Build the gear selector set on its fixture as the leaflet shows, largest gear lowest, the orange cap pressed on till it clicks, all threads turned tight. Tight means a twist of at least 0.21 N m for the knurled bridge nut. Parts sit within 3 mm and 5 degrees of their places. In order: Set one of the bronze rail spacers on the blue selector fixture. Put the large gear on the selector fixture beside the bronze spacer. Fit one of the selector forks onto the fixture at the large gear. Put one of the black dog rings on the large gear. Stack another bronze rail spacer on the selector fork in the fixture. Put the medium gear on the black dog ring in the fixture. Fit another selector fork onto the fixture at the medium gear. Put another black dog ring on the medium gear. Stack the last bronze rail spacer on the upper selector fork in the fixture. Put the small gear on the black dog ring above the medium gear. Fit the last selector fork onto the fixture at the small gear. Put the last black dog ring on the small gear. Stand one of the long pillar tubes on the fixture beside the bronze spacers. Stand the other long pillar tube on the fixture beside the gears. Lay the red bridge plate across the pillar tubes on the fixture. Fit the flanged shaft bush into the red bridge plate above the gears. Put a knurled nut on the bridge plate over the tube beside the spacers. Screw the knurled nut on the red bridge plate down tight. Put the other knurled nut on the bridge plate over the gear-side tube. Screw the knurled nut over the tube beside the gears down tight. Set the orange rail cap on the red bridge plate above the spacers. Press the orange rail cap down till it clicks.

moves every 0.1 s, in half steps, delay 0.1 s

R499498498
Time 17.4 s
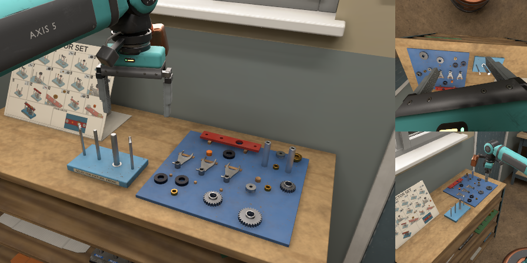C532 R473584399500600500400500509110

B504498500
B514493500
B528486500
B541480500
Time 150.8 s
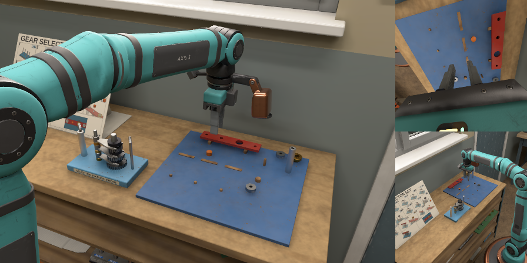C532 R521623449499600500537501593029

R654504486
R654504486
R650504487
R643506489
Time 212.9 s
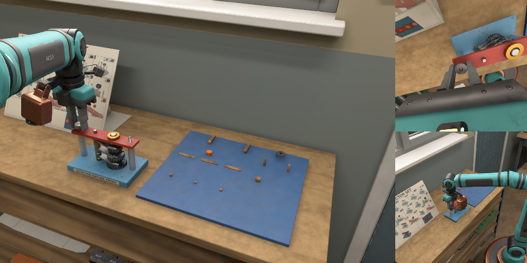C532 R421628456500600500585500447027

R500498498500632500500
R500498498500632500500
R500498498500632500500
R500498498500632500500
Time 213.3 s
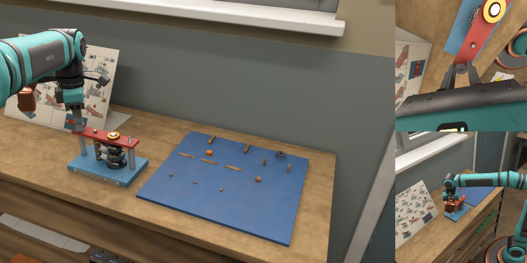C532 R421628456500600500521500402027

R500498498500632500500
R500498498500632500500
R500498498500632500500
R500498498500634500500
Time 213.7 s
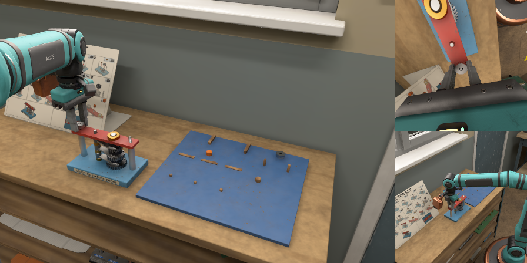C532 R421628456500600500444500417027

R500498498500634500500
R500498498500632500500
R500498498500632498500
R500498498500632498500
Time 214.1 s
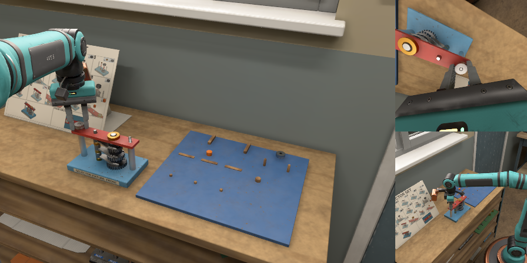C532 R421628456500600500401500484027

R500498498500632498500
R500498498500632498500
R500498498500632498500
R500498498500634498500
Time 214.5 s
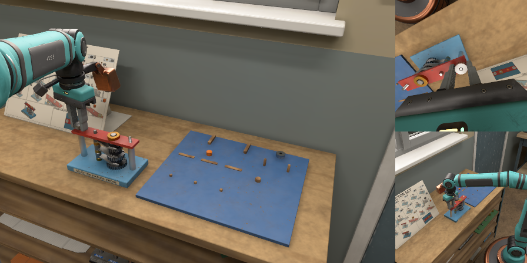C532 R421628456500600500420500560027

R500498498500632498500
R500498498500632500500
R500498498500632500500
R500498498500634500500
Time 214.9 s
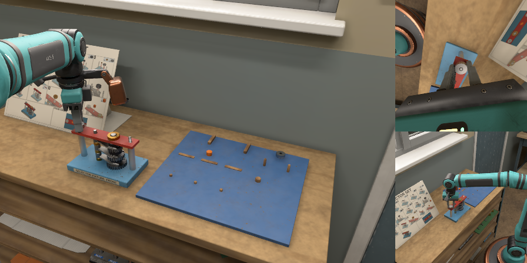C532 R421628456500600500489500599027

R500498498500632500500
R500498498500632500500
R500498498500632500500
R500498498500620500500
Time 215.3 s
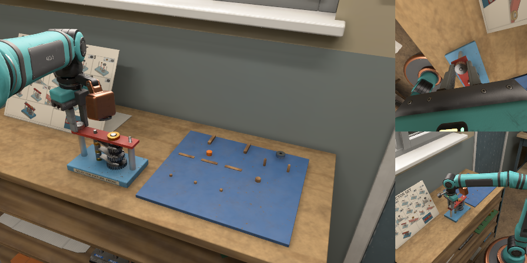C532 R421628456500600500564500577027

R500498498500600500510
R500498498500568500508
hold
R500498498500496500500
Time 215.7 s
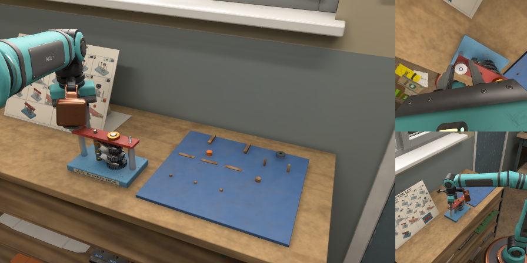C532 R421628456500600500596500529035

R500498498500462500500
R500498498500426500500
R500496498500396500500
R500496498500376500500
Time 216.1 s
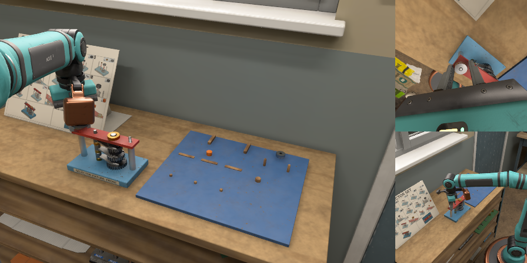C532 R421628456500600500585500553035

R500498498500370500500
R500498498500368500500
R500498498500368500500
R499498498500368500500
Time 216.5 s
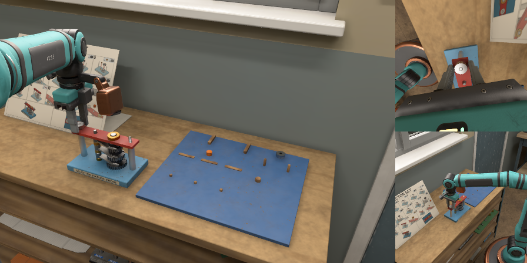C532 R421628456500600500522500598035

R499498498500368500500
R499498498502368500500
R500498498502368500500
R501498496502368500500
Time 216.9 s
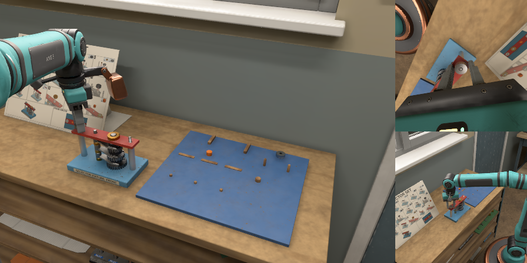C532 R421628456500600500445500583035

R500498498500368500500
R500498498500366500500
R500496498500366500500
R500498498500368500500
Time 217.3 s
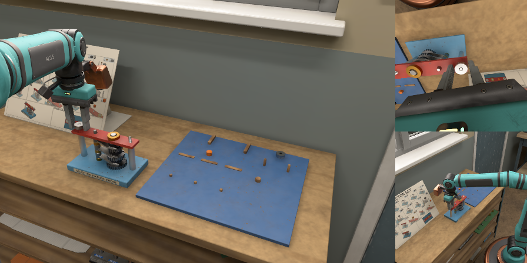C532 R421628456500600500401500517035

R500496498500368500500
R500498498500368500500
R500498498500368502500
R500498498500368502500
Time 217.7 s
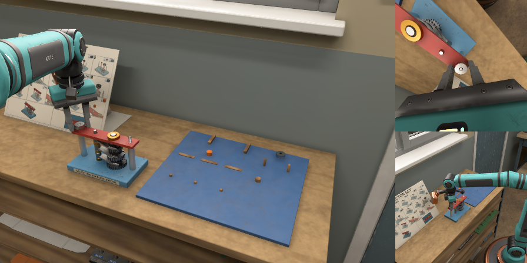C532 R421628456501600500420501440035

R500498498500368502500
R500498498500368500500
R500498498500368500500
R500498500500368500500
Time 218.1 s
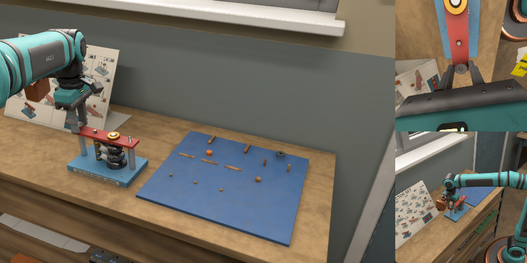C532 R421628456500600500488500401035

R500498500500368500500
R500498498500368500500
R500498498498368500500
R500498498498374500500
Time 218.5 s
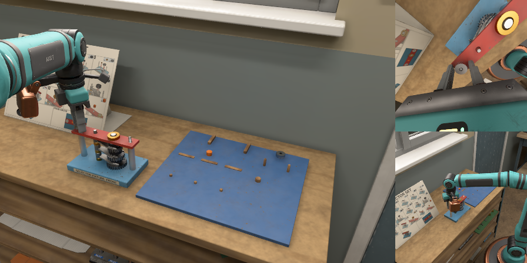C532 R421628456500600501564501423035

R500498500498392500500
R500498498500418500479
R500496498500454500500
R501498496500480500500
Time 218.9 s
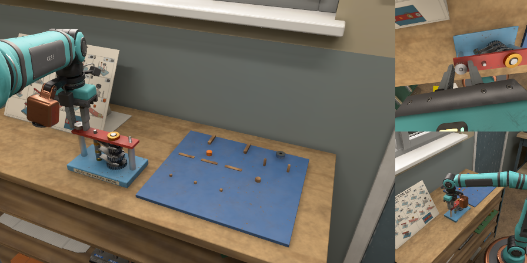C532 R421628456500600500597500475027

R501498496
hold
hold
R501496496500524500500
R501494496500550500500
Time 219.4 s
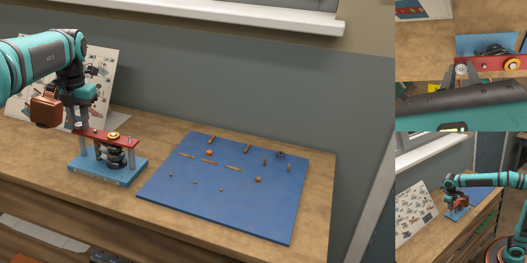C532 R421628456500600500598500479027

R501494496500586500500
R501494496500612500500
R501494496500632500500
R501494496500638500500
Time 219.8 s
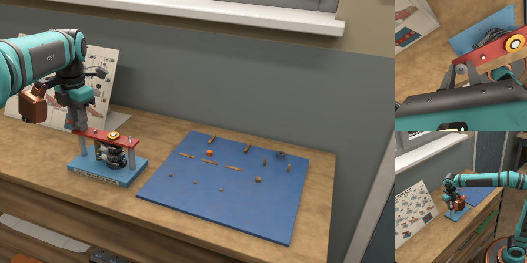C532 R421628456500600500575500434027

R499494496500638500500
R499494498500638500500
R499494498500638500500
R500494498500640500500
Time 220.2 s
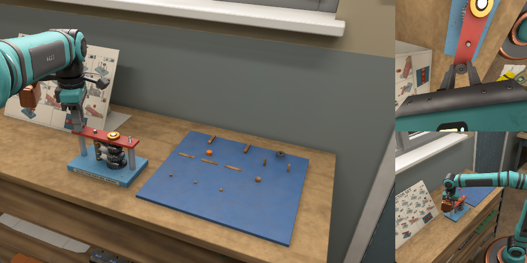C532 R421628456500600500501500400027

R500494498500638498500
R500494498500638498500
R500494498500636498500
R500494498502636500500
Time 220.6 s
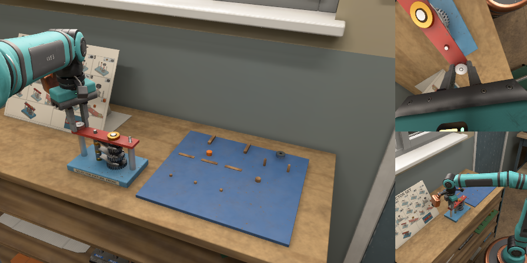C532 R421628456500600499426500433027

R500494498502636499500
R500494498502636499500
R500494498500636498500
R500494498500636500500
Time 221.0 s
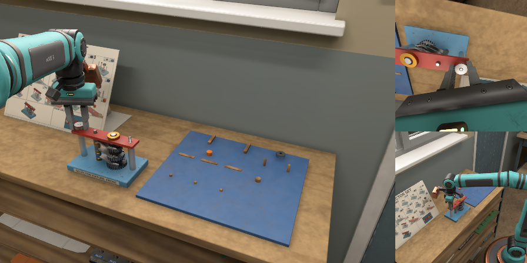C532 R421628456500600500401500510027

R500494498500636500500
R500494498500636498500
R500494498500636498500
R500494498500636500500
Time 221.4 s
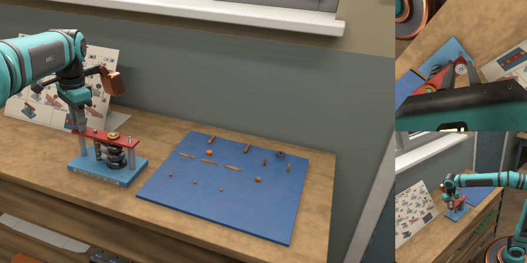C532 R421628456500600500440500580027

R500494498500628500500
R500494498500618500500
R502494499500606500500
R503494497500596500500
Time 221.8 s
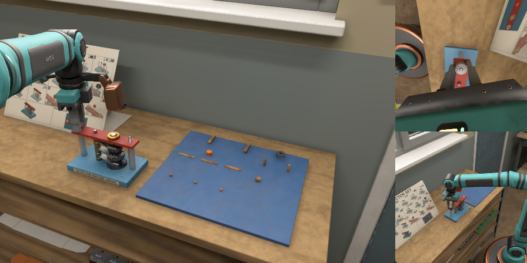C532 R421628456500600500513500599027

R501494496500588500500
R500494498500582500500
R500494498500578500500
R500494498500572500500
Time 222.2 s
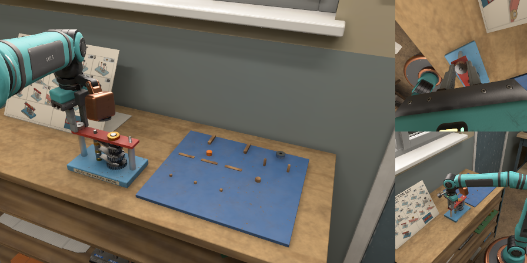C532 R421628456500600501562499579026

R500494498500564500500
R500494498500552502500
R500496498500534502500
R500496498
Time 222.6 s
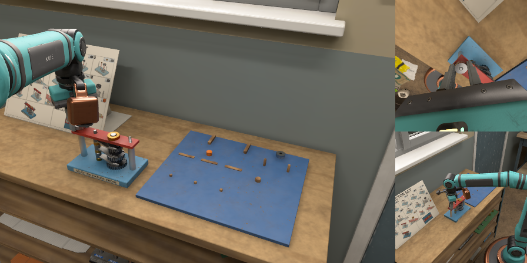C532 R421628456500600500586500551027

hold
hold
R500496498500508500500
R500496498500514500500
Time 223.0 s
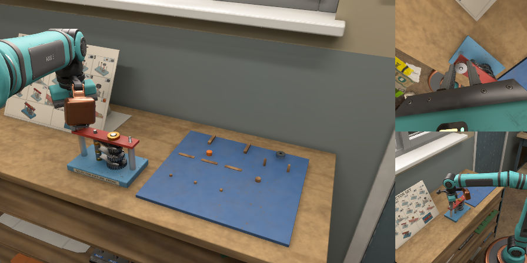C532 R421628456500600500588500548027

R500496498500520500500
R500496498500518500500
R500496498500514500500
hold
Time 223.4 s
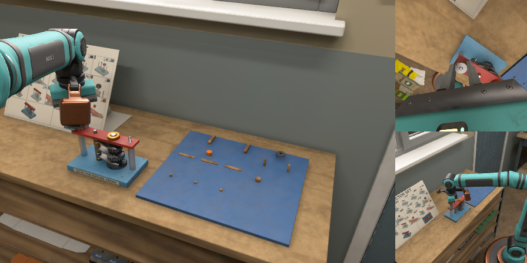C532 R421628456500600500592500538026

hold
hold
R500496498500508500500
R500496498500514500500
R500496498500520500500
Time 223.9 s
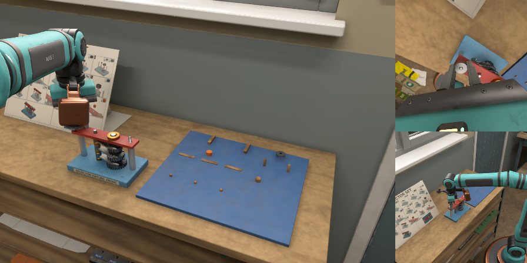C532 R421628456500600500593500536026

R500496498500520500500
hold
hold
R500498498500504500500
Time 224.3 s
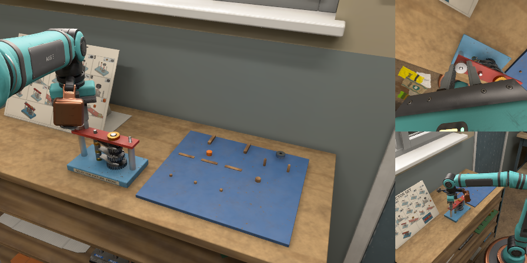C532 R421628456500600500596500527026

hold
hold
R500496498500500500510
R500494498500498500507
R500482498
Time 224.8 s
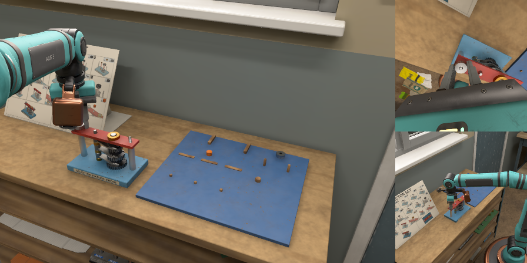C532 R421628456500600500597500526035

R501466496
R505440497
R515424498500498500500
R541436500500490500500
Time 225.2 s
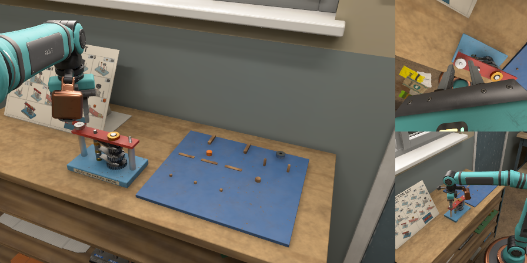C532 R422621456500600500596500527033

R572464502500482500506
R608496505500472500500
R633514505500466500500
R647524507500462498500
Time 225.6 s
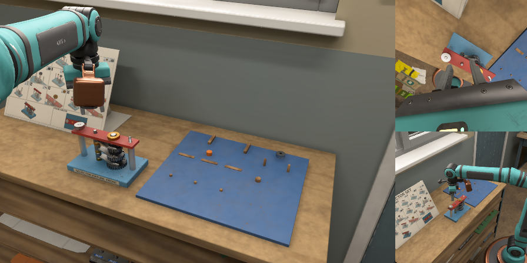C532 R435615457500600499592501538039

R649526505500462498500
R649526505500462498500
R651528506500462498500
R651528506500462498500
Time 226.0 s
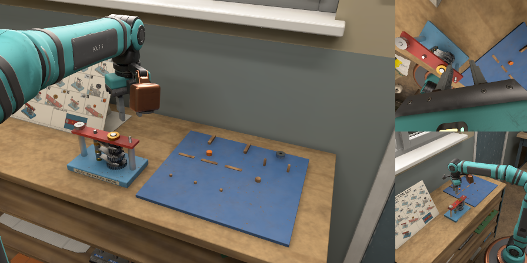C532 R461620458499600499581501559039

R652528504500462498500
R651528506500462498500
R651528506500462498500
R651528506500462498500
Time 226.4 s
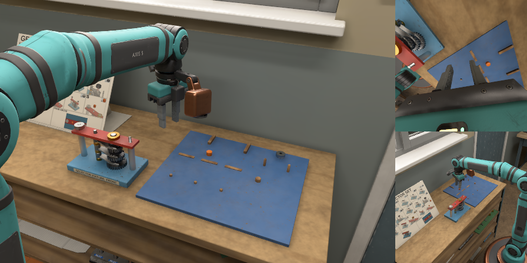C532 R487625459499600500565501576039

R649528505500462498500
R649528505500462498500
R649528505500462498500
R651528506500462498500
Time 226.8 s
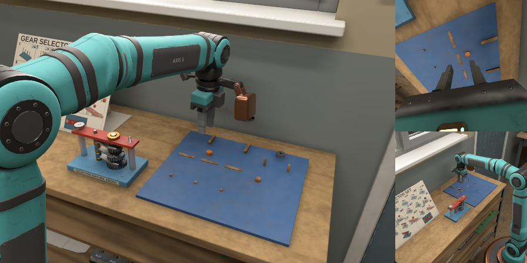C532 R514630461499600499546501589039

R651528508500462498500
R649528507500462498500
R647528507500462498500
R645526506500462498500
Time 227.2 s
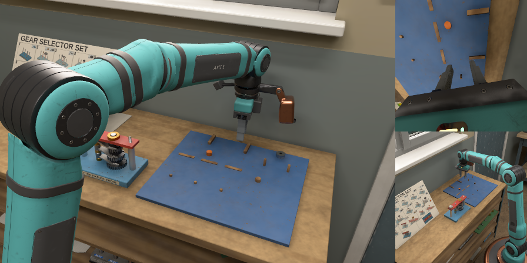C532 R540636462499600499524501597039

R637526504500464498500
R616528505500470498500
R592528503502476499500
R555526502
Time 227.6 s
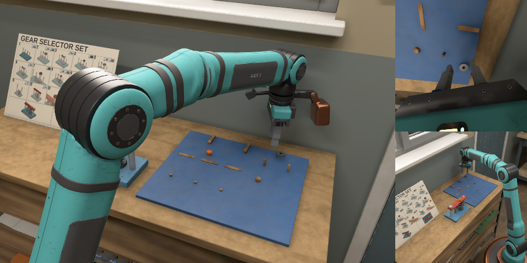C532 R564641463499600499503501600039

R527524499500492498500
R506514500
hold
hold
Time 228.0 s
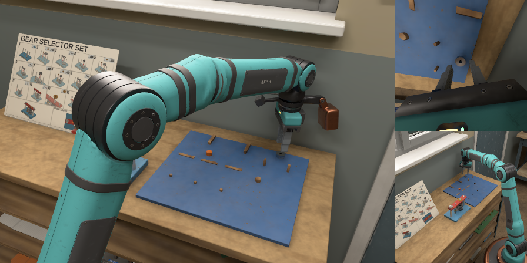C532 R569645464500600500498500600039

R499498498
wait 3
R496496499
hold
hold
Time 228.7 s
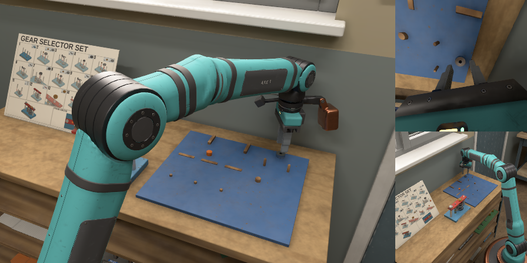C532 R569645464500600500498500600039

hold
R497506497
R497518495502502500500
R498532493
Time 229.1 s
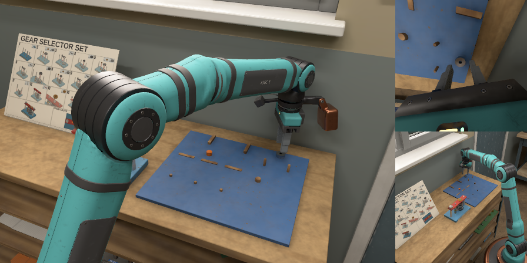C532 R569646464500600500498500600039

R500538494
R499532498
R499522498
R498510500
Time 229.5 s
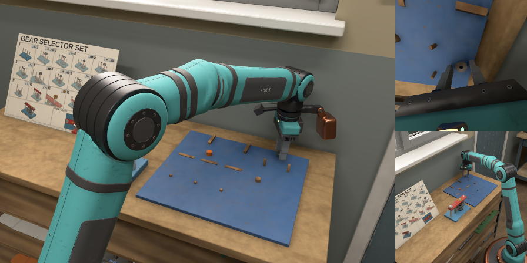C532 R569652463500600500499500600039

hold
hold
R499496498500500500479
hold
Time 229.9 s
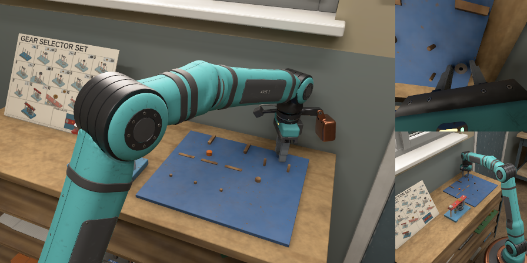C532 R569654463500600500499500600039

hold
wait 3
R498482500
R494466499500498498500
R477448494500486498500
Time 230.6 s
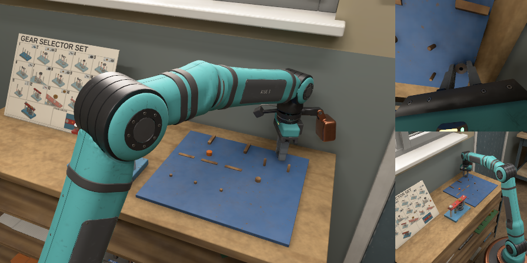C532 R569653463500600500499500600027

R449440489500470498500
R412442481500446500500
R382448476500426500500
R363454471500414500500
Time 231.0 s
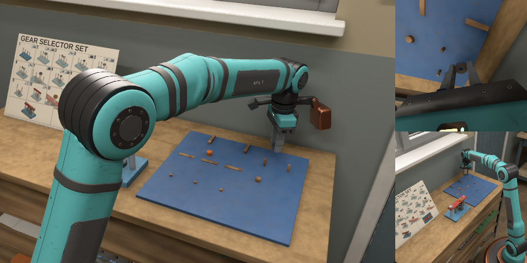C532 R562644462501600500483500599027

R357454469500410500500
R357454471500408502500
R357454471500408502500
R357456471500408502500
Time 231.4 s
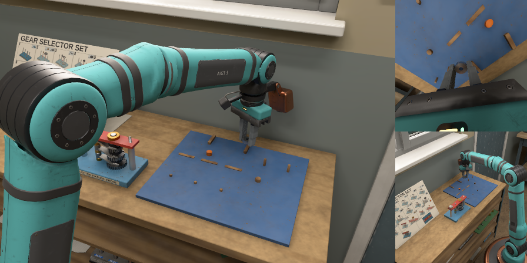C532 R538637457501600500435500576027

R355456469500408502500
R355456469500408502500
R357454471500408500500
R357454471500408500500
